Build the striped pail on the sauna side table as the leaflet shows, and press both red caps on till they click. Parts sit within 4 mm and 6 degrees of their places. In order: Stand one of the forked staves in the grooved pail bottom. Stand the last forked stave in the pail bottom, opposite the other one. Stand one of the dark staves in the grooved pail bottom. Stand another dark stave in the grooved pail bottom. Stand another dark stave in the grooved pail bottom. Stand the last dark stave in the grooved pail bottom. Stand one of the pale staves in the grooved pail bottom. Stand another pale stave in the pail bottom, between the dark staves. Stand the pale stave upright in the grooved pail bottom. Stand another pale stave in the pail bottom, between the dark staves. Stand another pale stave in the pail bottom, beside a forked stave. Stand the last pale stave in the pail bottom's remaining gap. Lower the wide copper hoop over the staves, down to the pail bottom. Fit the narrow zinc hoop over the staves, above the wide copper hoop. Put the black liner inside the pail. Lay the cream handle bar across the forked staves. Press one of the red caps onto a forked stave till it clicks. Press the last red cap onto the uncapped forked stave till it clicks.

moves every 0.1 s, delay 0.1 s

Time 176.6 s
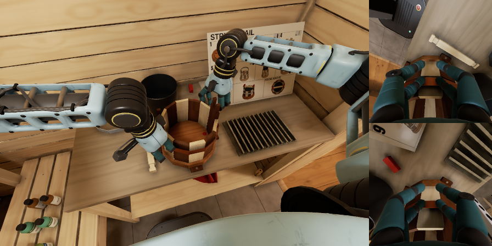C555 R525607345488599488570500429019t518482631i519518631m481518631r481482631e594548306 L481604301511599511430500571021t519519631i519482631m481482631r481518631e402541276 E485554

R497503497e497499502 L502511501
Rm500502500e497498502 L502508502
Rr500498501
Lm500497501
hold
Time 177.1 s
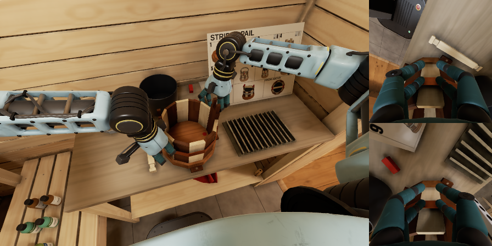C555 R525609345488599488570500429019t518482631i519518631m481518631r481482631e594548307 L481608301511599511430500571021t519519631i519482631m481481631r481519632e402542276 E485554

Lr500503500
Lm500498501
Rr500498500
hold
R497500496 L501501501r500502500
R497503496 L502506501m500498501
R497510496 L502513502
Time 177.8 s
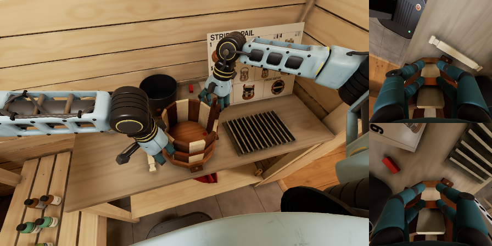C555 R525609345488599488570500429019t518482631i519518631m481518631r481482631e594548307 L481608301512599511430500571021t519519631i519482631m481481631r481519631e402543276 E485554

R497518496 L502521502
R497525496 L501527502m500498501r500501500
R497528496 L501529502
R497526496r500498501 L501526501m500499501
R497521496 L502521501
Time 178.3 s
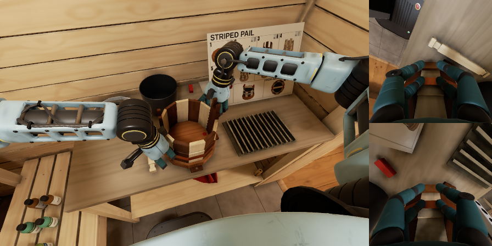C555 R526618345488599488570500429019t518482631i519518631m481518631r481482631e593551307 L482618301512599511430500571021t519519631i519482631m481481631r481519631e403548277 E485554

R497514495 L502514501m500499500
Rm500501501 Lr500501500
Lr500499500
hold
R496500496
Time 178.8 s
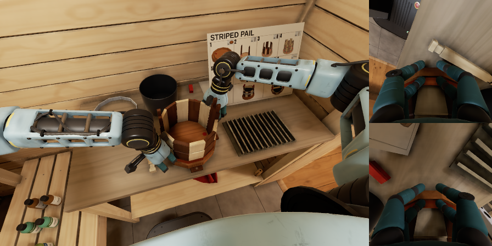C555 R526623345488599488570500429019t518482631i519518631m481518631r481482631e593553307 L482623301512599511430500571021t519519631i519482631m481481631r481519631e403550277 E485554

hold
R497500497 L500500501t500506500i500493500m500492500r500506500
R501499500 L497499498t500518500i500481500m500478500r500520500
R505496504r500499501 L494496494t500529500i500470500m500461498r500537498
R507487506r500499500 L491489491t500533500i500464500m500447493r500552494
R510476506500501499500r500501500 L490481492t500533498i500464497m500458493r500544492
R516463502501506498500m500499500 L484475504t500532491i500464490m500469490r500532490
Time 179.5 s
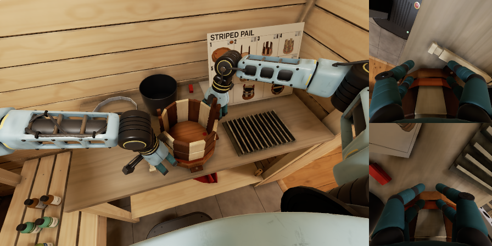C555 R527621346487598488570500429019t518482631i519518631m481519632r481481632e594552307 L480621300512599512430500571085t519551632i519450632m481440629r481559630e400549275 E485554

R525451498502511497500 L477473519499500501500t500524491m500486494r500515494e487483489
R535442495503516496500e527479478 L465479536497500502500
R541437493504519495500 L456486547497500503500t500505497m500499499
R542437493504520494500 L450494554496500504500
R541440493503519494500 L448498556497500504500
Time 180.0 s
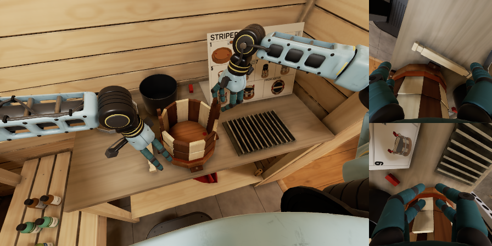C555 R542596346491599496553501415019t518482631i519518631m481518632r481482632e604544298 L465612314510599509430501571112t519580622i519421622m481420622r481580622e395544271 E485554

R538444494502518494500 L447501556497500504500
R535449494501517494500 L447502556497500504500
R532452494501516494500 L447504556498500504500e513503511
R530457494500514495500e505492492 L447506556498501504500
R523471495500510496500e503492494 L447509556498500504500
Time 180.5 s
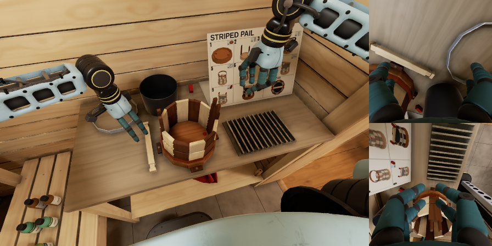C555 R555576344497600500533501406019t518482631i519518631m481518632r481482632e610540291 L446613336506600503430502572112t519580622i519420622m481420622r481580622e399546274 E485554

R514487497500507497500e502496497 L449513555498500505500
R506498498e500500500 L456521547
Re499499501 L465526538500500504500
L478526522
L489521510
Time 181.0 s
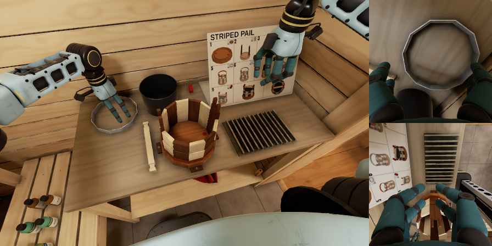C555 R561572343500600500525500403019t518482631i519518631m481518632r481482632e611539289 L427620357502600499431502572112t519580622i519420622m481420622r481580622e414553283 E485554

L496513502501500502500
hold
hold
hold
L500500498
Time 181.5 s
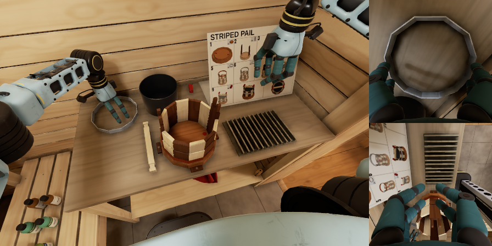C555 R561572343500600500525500403019t518482631i519518631m481518632r481482632e611539289 L425625358500600499430500572112t519580622i519420622m481420622r481580622e416555284 E485554

hold
hold
hold
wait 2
R498499498 L498500497
hold
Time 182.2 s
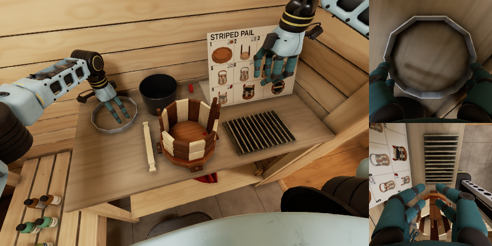C555 R561572343500600500525500403019t518482631i519518631m481518632r481482632e611539289 L425625358500600500430500572112t519580622i519420622m481420622r481580622e416555283 E485554

hold
hold
hold
L498507497
L497514496500499500500
L497520496
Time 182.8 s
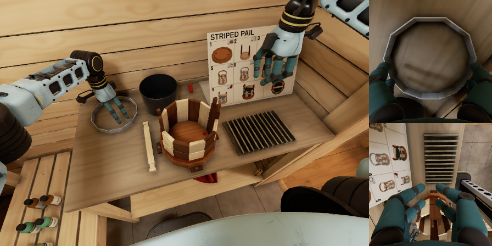C555 R560572343500600500525500403019t518482631i519518631m481518632r481482632e610539289 L424627358500600499430500572112t519580622i519420622m481420622r481580622e415556283 E485554

L499521497
L500515498
hold
hold
hold
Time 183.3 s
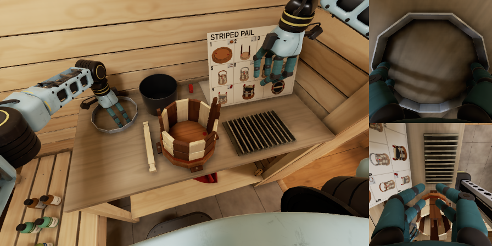C555 R560572343500600500525500403019t518482631i519518631m481518632r481482632e610539289 L424633358500600499430500571112t519580622i519420622m481420622r481580622e417559283 E485554

Lt500507496i500493496m500493496r500507496
Lt500513492i500485490m500485490r500514490
Lt500512492m500486491
Lt500511492m500488492r500512491
Lt500513489i500486489m500486489r500513489
Lt500515488i500484487m500484486r500515487
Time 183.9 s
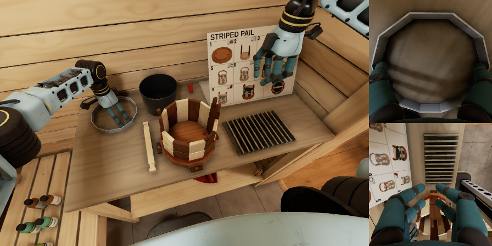C555 R560572343500600500525500403019t518482631i519518631m481518632r481482632e610539289 L424632358500600499430501571112t519584621i519417622m481417622r481584621e417559283 E485554

Lt500516485i500482484m500482483r500517484
Lt500518483i500480481m500480480r500518482
L499499499t500519481i500478478m500478478r500520480
L499494499t500521478i500476475m500476475r500521478
L499487497t500522476i500474473m500474472r500522476
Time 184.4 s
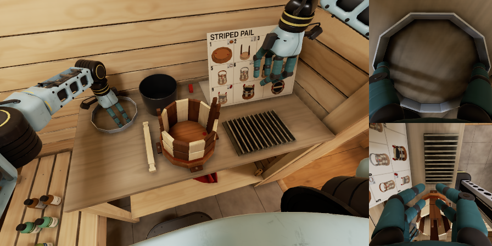C555 R560572343500600500525500403019t518482631i519518631m481518632r481482632e610539290 L424632357500600499430501571112t519585621i519418623m481418623r481585621e417559283 E485554

L499482482t500523474i500472469m500472469r500523474
L499481464t500524473i500470466m500470466r500524472
L499485446t500525471i500468463m500468463r500525470e440479465
L499489437t500525469i500467459m500466459r500525468
L500493432t500525469i500465456m500465456r500526467
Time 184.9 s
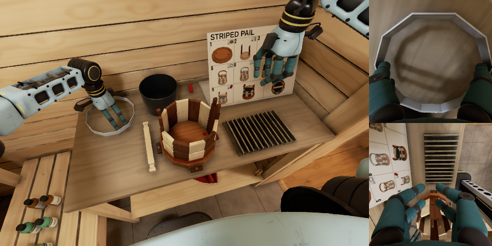C555 R560572343500600500525500403019t518482631i519518631m481518632r481482632e611539289 L424627346499600501430499571112t518587620i519420624m481420624r481587620e398552273 E485554

L500496432i500464453m500464454r500527466
L500498434i500463450m500464453r500528464
L500501438t500526468i500463448m500464451r500529461
L500505449m500464451r500529460e479497470
L500509463m500464449r500530459
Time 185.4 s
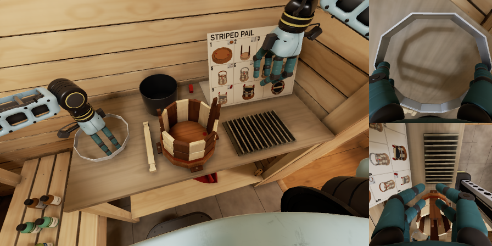C555 R560572343500600500525500403019t518482631i519518631m481518632r481482632e611539290 L424626320499600501430499571112t518586620i519418623m481418623r481586620e383550256 E485554

L500510479t500527466m500464449r500531458
L501509491t500528465r500531457
R500500499 L500505497t500528464r500531456
Lr500532455
Lt501528463r500532453
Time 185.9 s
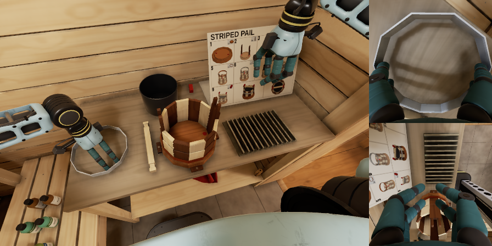C555 R560571343500600500525500403019t518482631i519518631m481518632r481482632e611539290 L424629313500600500430500571112t518586620i519418623m481418623r481586619e381550254 E485554

Lr500532452
hold
Lr500531453
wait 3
L500503499
L500506499
L500509499
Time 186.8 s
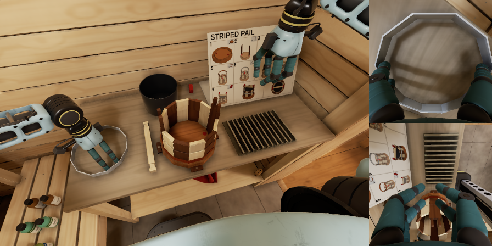C555 R560571343500600500525500403019t518482631i519518631m481518632r481482632e611539290 L424630313500600499430500571112t518587619i519420624m481420623r481588618e382550254 E485554

L500509499
hold
L500504498
hold
hold
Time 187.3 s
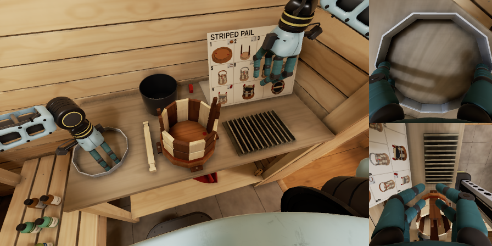C555 R560572343500600500525500403019t518482631i519518631m481518632r481482632e610539290 L424632313501600498430502571112t518587619i519420623m481420623r481587618e382551255 E485554

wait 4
Lt501524470i500466460m500466460r500528462
L500501499t500501497i500507503m500507503r500498501
Lt500495501i500515507m500515507r500491506
Lt500492504i500517507m500517507r500489507
R498499499 Lt500487508i500514506r500488507
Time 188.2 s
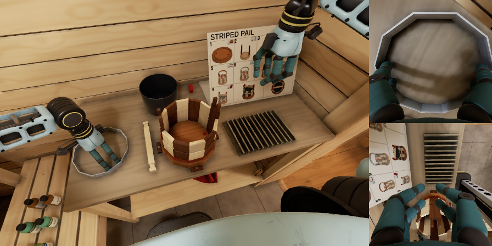C555 R560571343500600500525500403019t518482631i519518631m481518632r481482632e610539290 L424632313500600498430501571112t518583620i519428627m481427627r481582622e382552255 E485554

R493500499500499500500 L499494499t500488508i500510504m500510504r500491505
R484502498500498500500 L498486499t500488508r500486507
R468504497500496500500 L497470497t500488505i500512502m500513502
R453505495500494500500 L493456493501500500500t500488503i500514501m500515501r500489504
R437507494500491501500 L482454481t500488501i500512500m500513500r500491502
